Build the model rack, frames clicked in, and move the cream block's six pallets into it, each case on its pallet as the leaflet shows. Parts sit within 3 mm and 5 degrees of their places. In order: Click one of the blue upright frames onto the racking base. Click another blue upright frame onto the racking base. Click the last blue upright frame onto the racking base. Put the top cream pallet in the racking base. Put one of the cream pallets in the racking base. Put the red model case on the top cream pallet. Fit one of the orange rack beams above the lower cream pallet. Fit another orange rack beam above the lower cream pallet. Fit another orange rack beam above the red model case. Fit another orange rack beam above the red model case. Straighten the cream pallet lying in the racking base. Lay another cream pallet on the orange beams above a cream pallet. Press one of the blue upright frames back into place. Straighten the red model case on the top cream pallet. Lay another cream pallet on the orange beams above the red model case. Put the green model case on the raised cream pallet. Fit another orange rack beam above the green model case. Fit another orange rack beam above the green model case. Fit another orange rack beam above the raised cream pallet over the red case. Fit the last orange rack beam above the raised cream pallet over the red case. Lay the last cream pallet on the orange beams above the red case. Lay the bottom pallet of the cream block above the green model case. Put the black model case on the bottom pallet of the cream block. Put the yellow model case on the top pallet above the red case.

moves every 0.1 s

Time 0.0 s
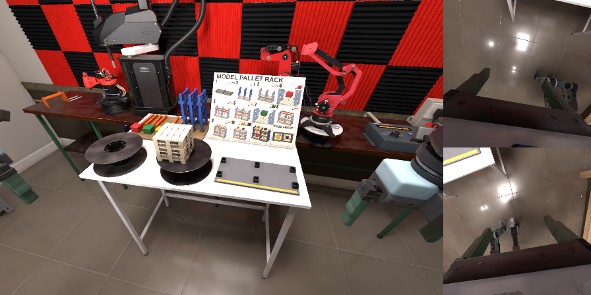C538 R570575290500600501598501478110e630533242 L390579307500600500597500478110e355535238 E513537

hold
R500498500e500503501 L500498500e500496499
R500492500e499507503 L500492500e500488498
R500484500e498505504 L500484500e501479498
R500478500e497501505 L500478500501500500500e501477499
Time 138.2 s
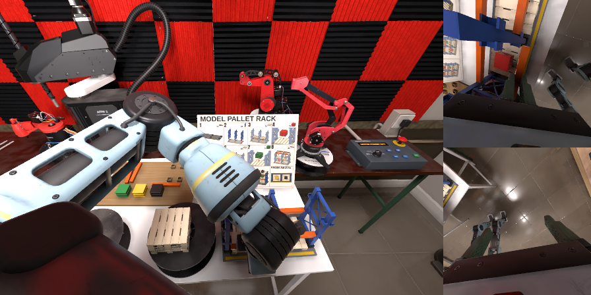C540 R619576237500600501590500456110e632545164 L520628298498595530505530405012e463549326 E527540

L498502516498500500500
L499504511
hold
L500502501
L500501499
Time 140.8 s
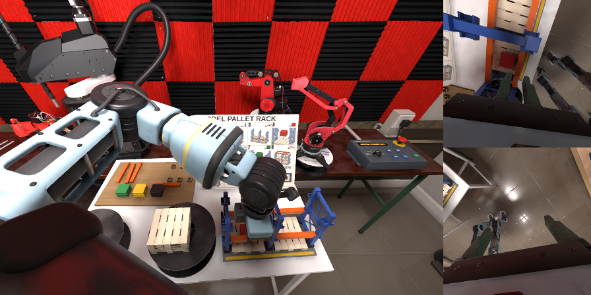C540 R619576237500600501590500456110e632545164 L519618303499600506505506400024e450544329 E527540

L501454500e497474498
L505460501500495500500
L511467502500489500507
L516480503499485500500
L519490505499483500500
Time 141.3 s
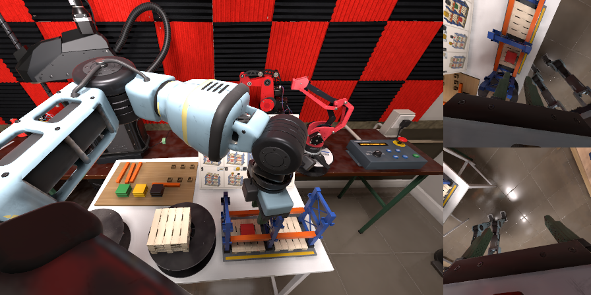C540 R619576237500600501590500456110e633545165 L523598304499600506520506402031e451534328 E527540

L520496506500482500500
L521497506500482500500
L520499506499482499500
L520500506500482499500
L520501506500482500500e517499495
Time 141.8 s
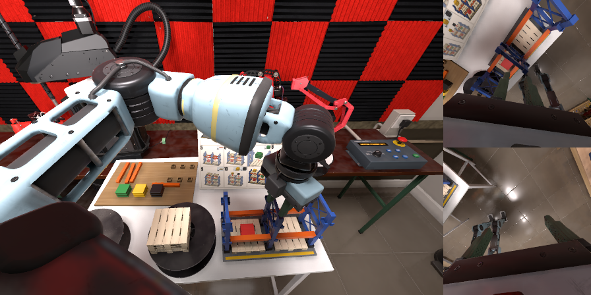C540 R619576237500600501590500456110e633545164 L534597307498600504552505414031e461534326 E527540

L520501506500481500500e518498494
L520501507500481499500e517498494
L520501506500482499500e517501494
L519502506499482499500
L518503506499482499500
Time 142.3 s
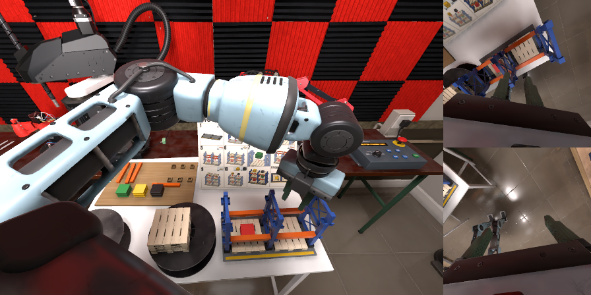C540 R619576237500600501590500456110e633545165 L545598311497600503578504438031e470534323 E527540

L515506506500482499500
L513508505500482500500
L510512504500482500500
L508515504500482499500
L505517504500482499500e504506499
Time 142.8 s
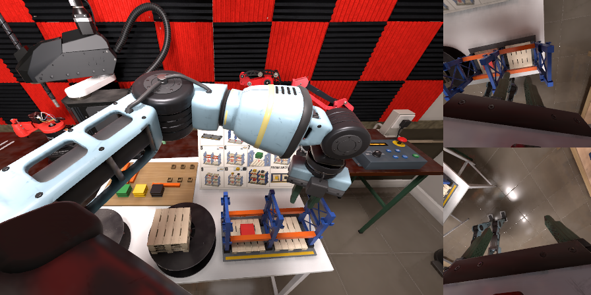C540 R619576237500600501590500456110e632545165 L552603313497600502595503468031e476538321 E527540

L502519503500482500500
L501520502500482500500
L500521502500483499500
L500524502500486499500
L500525501500490500500
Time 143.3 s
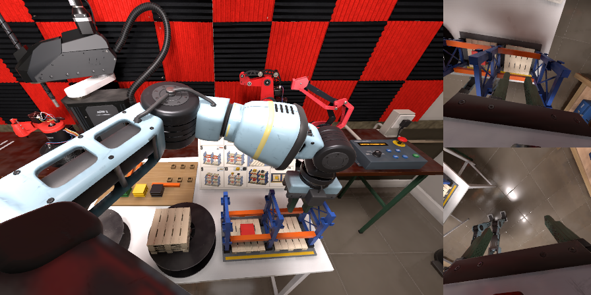C540 R619576237500600501590500456110e633545164 L552614314498600501600502499031e477544321 E527540

L500520500500494500500
L500514500
L500507500
L500503500500500500500
hold
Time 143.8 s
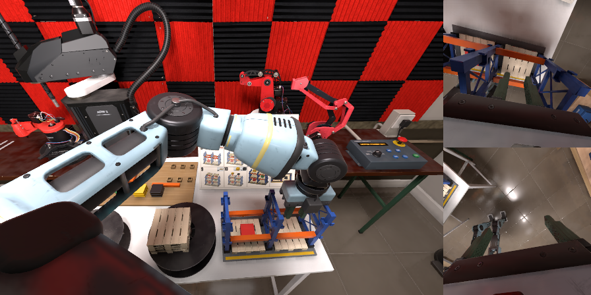C540 R619576237500600501590500456110e633545164 L553621314498600501600502505031e478547320 E527540

hold
hold
L500509501
L500519501500500499500e501507499
L500529501
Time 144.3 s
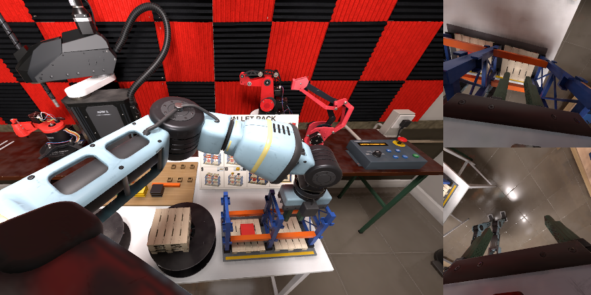C540 R619576237500600501590500456110e633546165 L553627315499600501600501505031e478550320 E527540

L501533501
L500537500
L500534500
L500527500501500500500
L500517500
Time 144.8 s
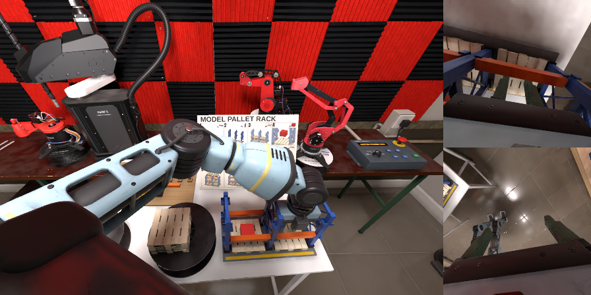C540 R619576237500600501590500456110e633545164 L553644315499600501600501505031e481560318 E527540

L500507500
hold
L500500500
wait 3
L500501500
L500502500
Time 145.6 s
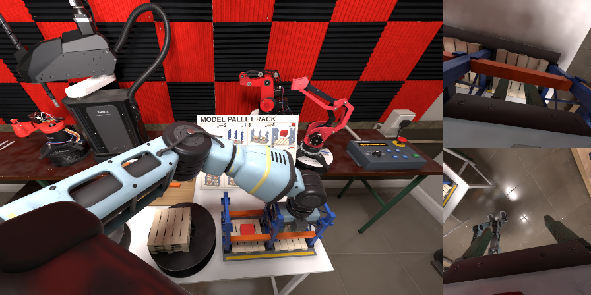C540 R619576237500600501590500456110e633545164 L553645315499600501600501505031e481562318 E527540

L500502500
L500502500
hold
L500501500
L500502500
hold
L499502501
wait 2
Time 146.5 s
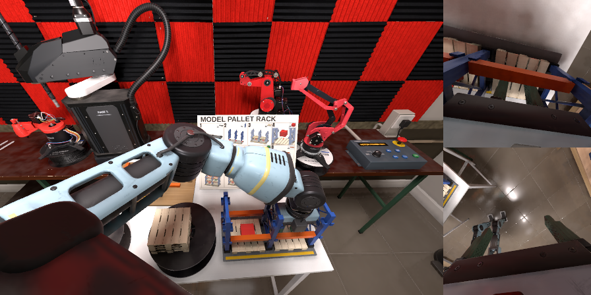C540 R619576237500600501590500456110e633545165 L553646315499600501600501505031e481562318 E527540

L498502501
hold
hold
L499502501
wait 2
L498502501
hold
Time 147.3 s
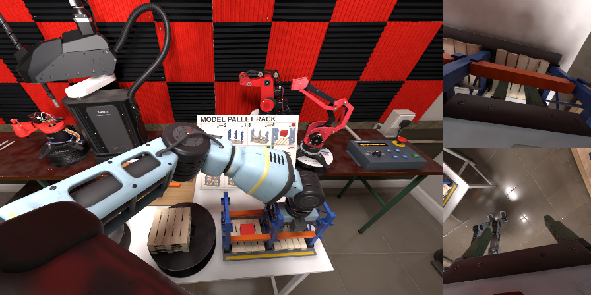C540 R619576237500600501590500456110e633545165 L552646315500600501600500505031e480562318 E527540

L498502501
hold
hold
L499502501
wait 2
L500493501
L501483500
L502470499
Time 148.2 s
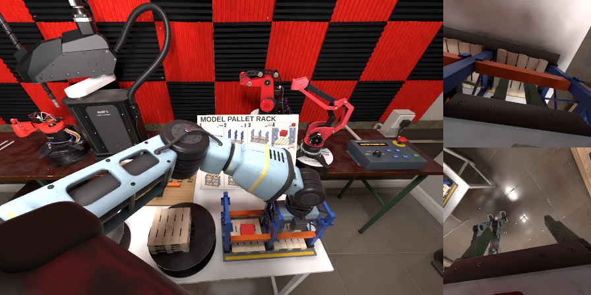C540 R619576237500600501590500456110e633545164 L552642315499600501600501505031e480560318 E527540

L501461499
L500454501e495473506
L500452500e494471505
L500450499499500500500e495471503
L500450500
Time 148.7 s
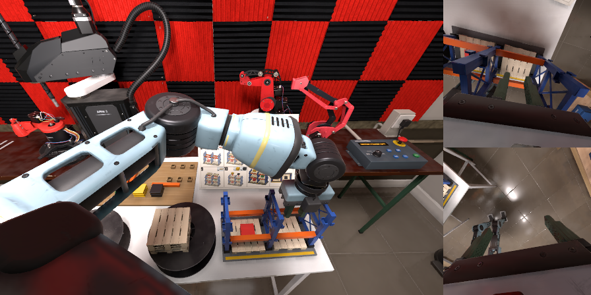C540 R619576237500600501590500456110e632545164 L552618315499600501600501505031e477546321 E527540

L497451500500502500500
L491456498500505500540
L479470496500511500540
L468486495500516500540e471487510
L463495494500519500540
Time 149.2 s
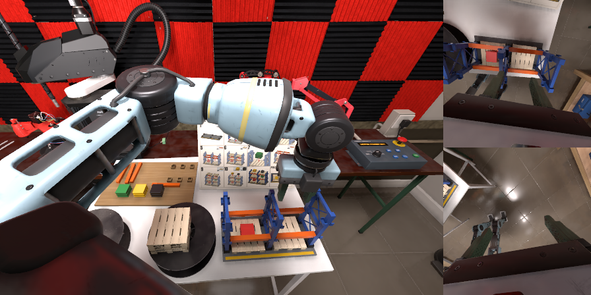C540 R619576237500600501590500456110e632545164 L544599314500600502599500490061e467535324 E527540

L462497494500520500540
L462497494500520500535
L463498494500519500500
L463499494500519501500
L462500495499519501500
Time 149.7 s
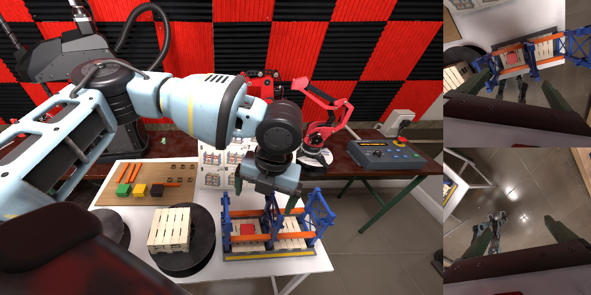C540 R619576237500600501590500456110e633545164 L523597310500600502589500454110e448534328 E527540

L462501495499519500500e463500502
L462503496500519500500e463499500
L462503496500519501500
L463503496500519501500
L463506497500519500500
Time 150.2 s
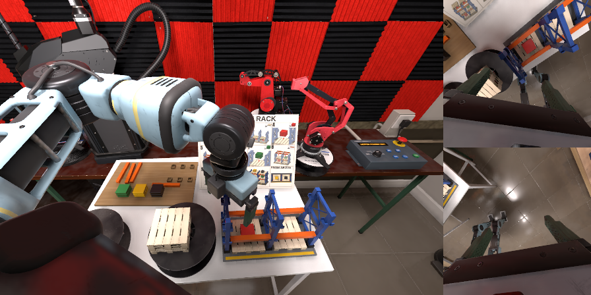C540 R619576237500600501590500456110e632545164 L503598308501600501567500425110e427536328 E527540

L462507498500519500500
L462508497500519500500
L463509498500519500500
L464511499500519501500e463507487
L465513500500519501500e464507485
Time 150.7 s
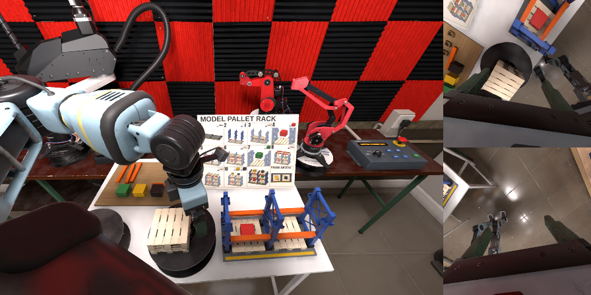C540 R619576237500600501590500456110e633545164 L482603306501600501535500407110e406540322 E527540

L466514501500519500500e463508482
L467515501500518500500
L473519501500514500500
L481523501501510500500
L490521500501506501500
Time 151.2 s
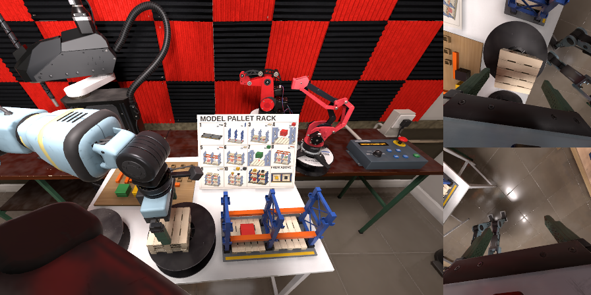C540 R619575237500600501590500456110e633545164 L467612306502600500507500400110e389545312 E527540

L496515500
L499508501
L500503500
hold
L500500500
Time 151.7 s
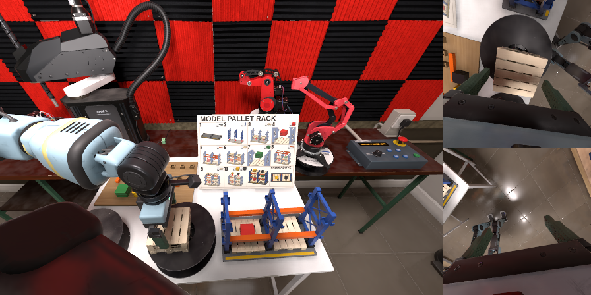C540 R619575237500600501590500456110e632545164 L466616306501600501505501400110e389547312 E527540

hold
hold
L500507500
L500513499500500501500
L500513499
L500510499
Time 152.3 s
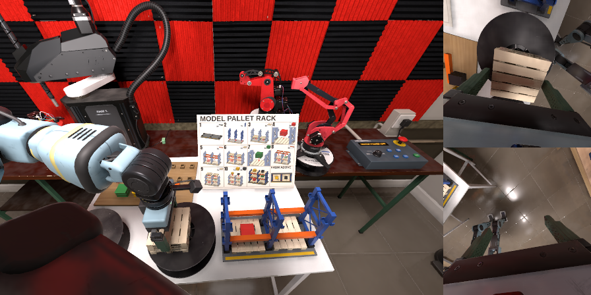C540 R619575237500600501590500456110e632545164 L466621306500600501505501400110e390549313 E527540

hold
hold
hold
L500500500500500500482
hold
hold
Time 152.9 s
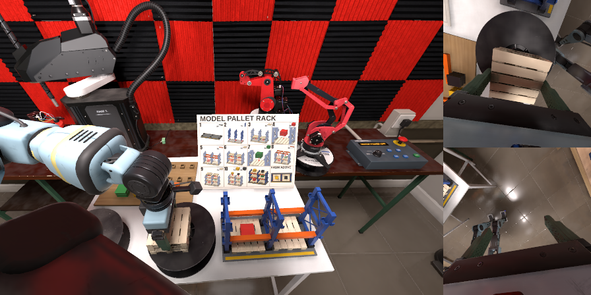C540 R619575237500600501590500456110e632545164 L466622306500600501505501400099e390549313 E527540

hold
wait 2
L501489500500500500490
L504478498
L514472493e515484509
L525469488e528482517
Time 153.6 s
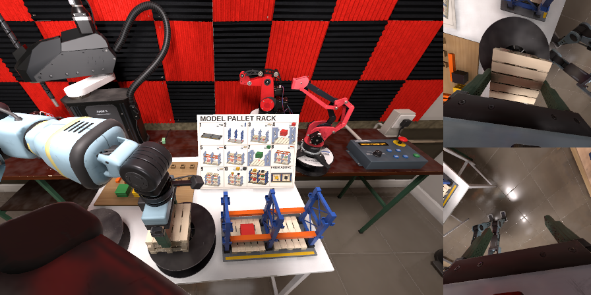C540 R619575237500600501590500456110e633545164 L468614305500600501505501400099e392546314 E527540

L533467484e538482521
L536469482e544481521
L539471481e550480519
L541474480e553481516
L544481479e556485513
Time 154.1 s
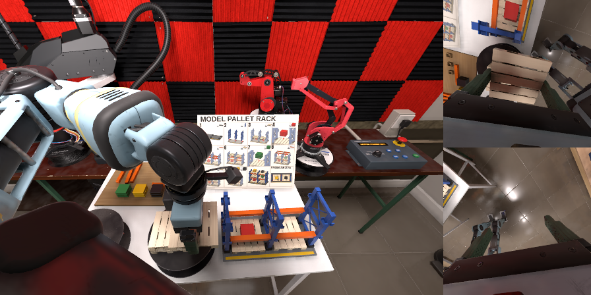C540 R619576237500600501590500456110e633545164 L488598295500600501505501400099e417536325 E527540

L546490479e559490509
L547499478e560493505
L546507479e558499501
L545513479e557506497
L545517480e554510494
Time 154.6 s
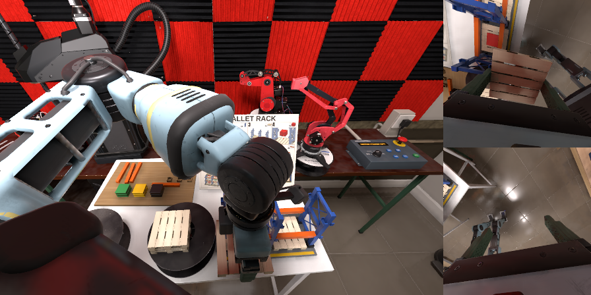C540 R619576237500600501590500456110e633545165 L513598284499600501505501400099e450533328 E527540

L545519481e552511490
L545520484e547511488
L546522491
L546524500499500499500
L543526510
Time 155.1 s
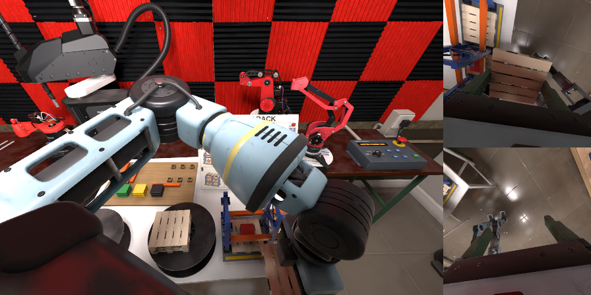C540 R619576237500600501590500456110e632545165 L538610277499600500505500400099e476541321 E527540

L540526519
L533523527
L525519534e508511496
L513513541e499506501
L503507544e490504506
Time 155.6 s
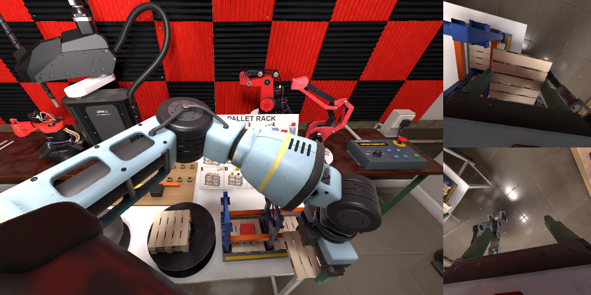C540 R619576237500600501590500456110e632545164 L554621292500600500505500400099e482549318 E527540

L498504545e487503507
L497505542e489504506
L497506535e493504504
L497509526
L499509516
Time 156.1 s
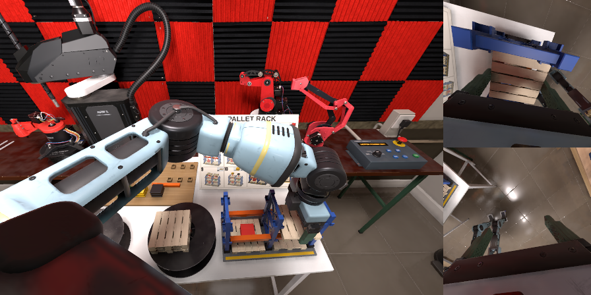C540 R619576237500600501590500456110e632545164 L553624312500600500505500400099e477551321 E527540

L499509509
L500505504
L500502502
hold
hold
hold
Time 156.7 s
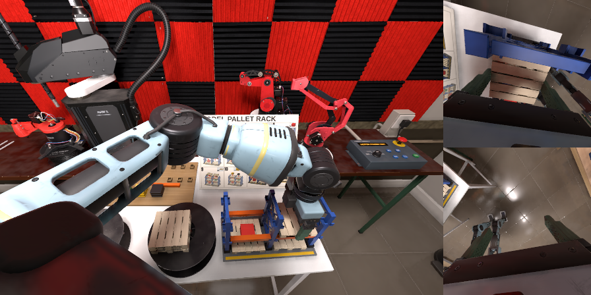C540 R619576237500600501590500456110e633545164 L553627315500600500505500400099e477553321 E527540

L500502500501499500500
L500505499502499500500
L500506499
L500504500500500500511
L500502500
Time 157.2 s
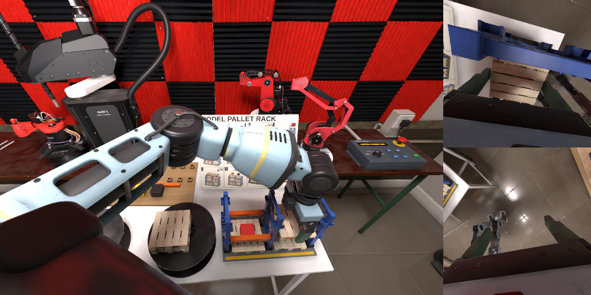C540 R619576237500600501590500456110e633545164 L553629314500600502506502400110e478554320 E527540

hold
hold
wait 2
L500488500
L500475500
L500462500
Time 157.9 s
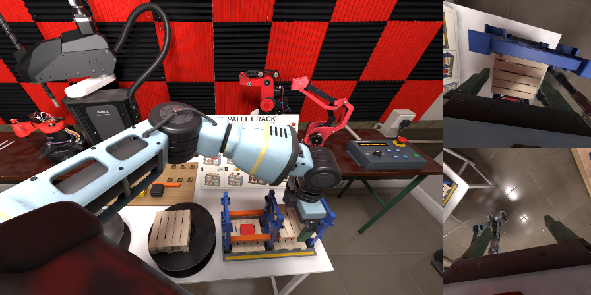C540 R619576237500600501590500456110e632545164 L553624314500600502506502400110e477551321 E527540

L499456500e496474502
L499451500500499500500e496470501
L498455500500497500460e494475501
L493472499500491500460e493484502
L488490499499484501460e489493504
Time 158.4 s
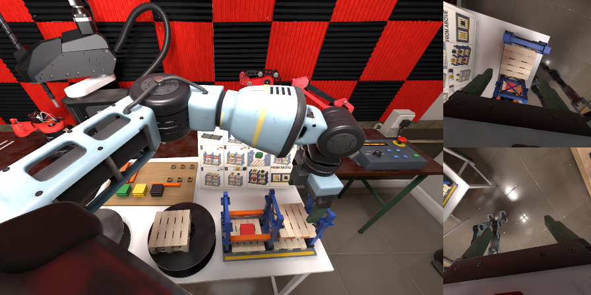C540 R619576237500600501590500456110e632545165 L551602314500600502512502401091e474539322 E527540

L487500500499481500462e488498505
L486506500500481500500e489500505
L486506499500481501500
L486507499500481501500
L486507499500481500500
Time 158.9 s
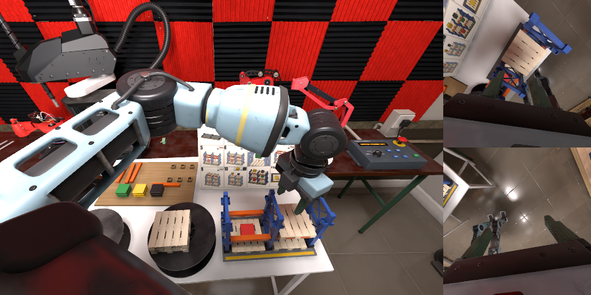C540 R619576237500600501590500456110e632545164 L544603314499600502547502412053e468538324 E527540

L486507499500481500500
L486506500499481500500
L483508501499481501500
L479510501499480502500e486500504
L482513500500480501500e489500503
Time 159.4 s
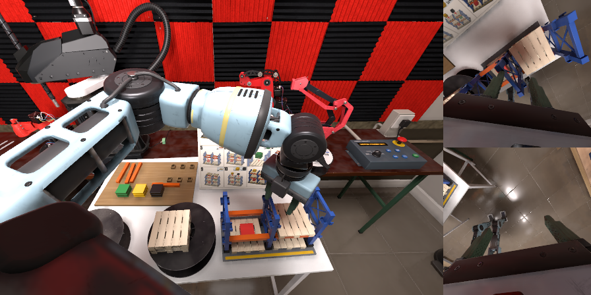C540 R619576237500600501590500456110e633545165 L537605314501600502575501433052e461538326 E527540

L481515498499480502500
L484510499499481500500
L485505500499481500500
L482508501500481502500
L478510502500481503500
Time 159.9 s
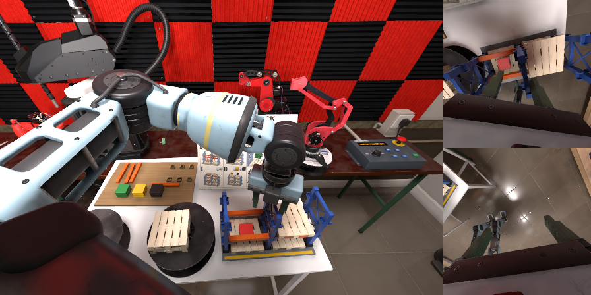C540 R619576237500600501590501456110e632545165 L531609312501600501594499465056e454539328 E527540

L475512502500482503500
L474513502500482503500e487500502
L475514502500482504506
L477517503500485504500
L482522502500489503500
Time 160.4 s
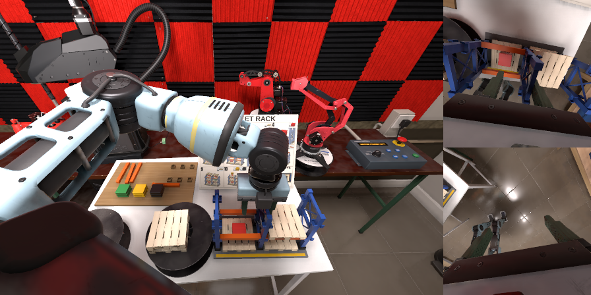C540 R619576237500600501590500456110e632545165 L524613312501600500600499498056e449540329 E527540

L484524502500493503500
L483526502
L483521501
hold
L484514500498498504500
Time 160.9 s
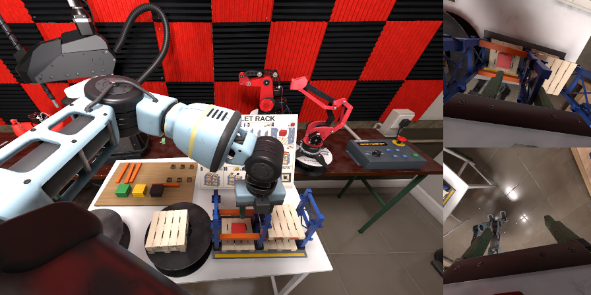C540 R619576237500600501590501456110e632545165 L523617312501600502600498504057e448542329 E527540

hold
hold
L488510501498499503509
L492507501498499503510
L497505501499499502505
L506503502
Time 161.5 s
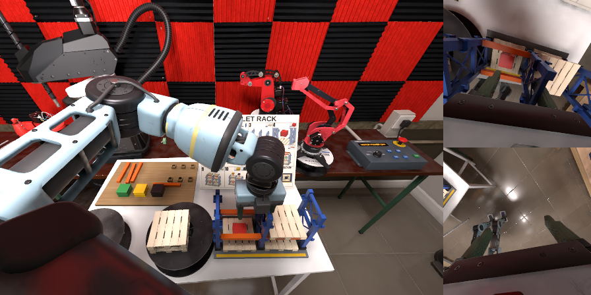C540 R619576237500600501590500456110e633545165 L524617312500600501600500504064e450543329 E527540

L507501502
L508501502
L505499501
L502499500
hold
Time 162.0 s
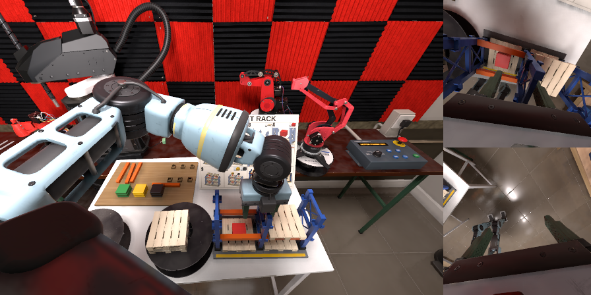C540 R619576237500600501590500456110e633545165 L526617313499600500600501505062e453543328 E527540

hold
hold
L500491500
L500481500
L500474500e498484499
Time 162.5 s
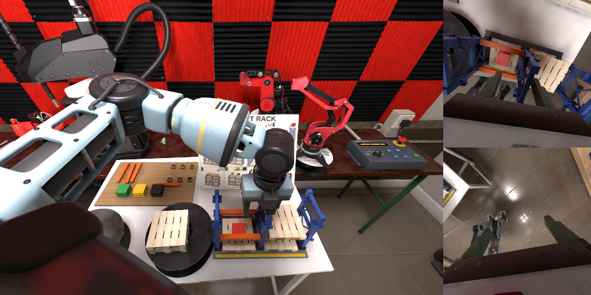C540 R619576237500600501590500456110e633545164 L526612313499600500600501505062e452541328 E527540

L500471500e499481498
L500470499
L500473499
L499481500
L500487501
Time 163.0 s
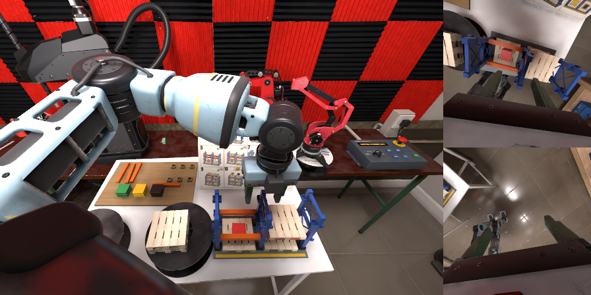C540 R619576237500600501590500456110e633545164 L526598313499600500600501505062e451533327 E527540

L500494500
hold
hold
L500500500
L498500500500500500491
L489502500500501500500
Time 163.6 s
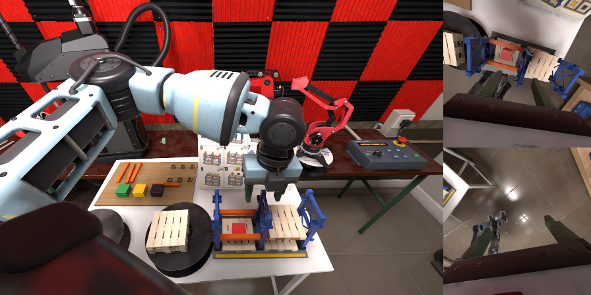C540 R619576237500600501590500456110e632545164 L526597312498600500600502505055e450532327 E527540

L479504501500502500500
L473510502500503500500
L472517501500503500500
L482526501e485510502
L494533500
